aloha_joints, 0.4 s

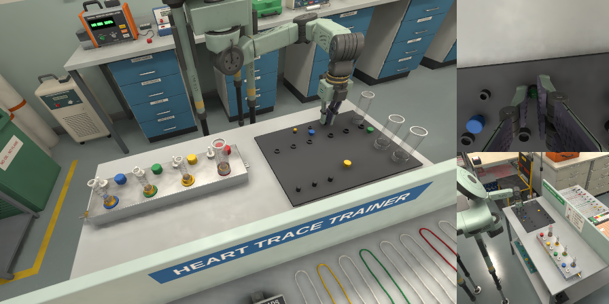R joints -102 94 80 120 82 96 167, 534 275 34, 0 0 -100, 11 99 0, 9. Torso joints 606. Base. Camera 1040 -175 521, -69 11 -71, 26 96 -11
[-1.784, 1.639, 1.402, 2.101, 1.427, 1.679, 2.918, 0.08, 0.606, 0.000, 0.000, 0.000]

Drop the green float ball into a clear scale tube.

[-1.783, 1.648, 1.387, 2.100, 1.412, 1.687, 2.915, 0.06, 0.606, 0.000, 0.000, 0.000]
